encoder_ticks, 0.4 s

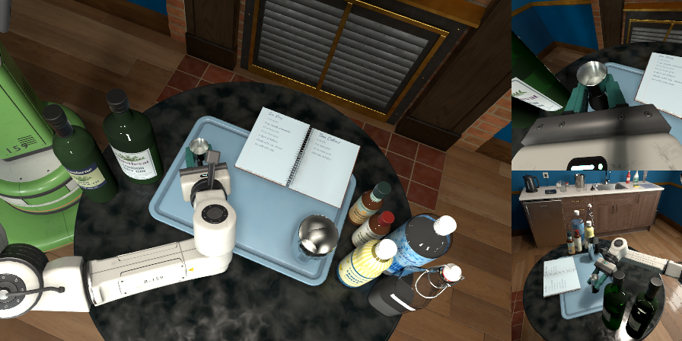R joints -14 55 -83 70 -60 83 -94, 458 477 114, -89 17 -43, 19 98 0, 34. Torso joints 532. Camera 858 365 884, -37 25 -90, 39 92 9
1890,2672,1098,2847,1366,2992,983,34,532

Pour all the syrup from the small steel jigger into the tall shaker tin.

1945,2705,1145,2947,1346,2855,1173,1,532
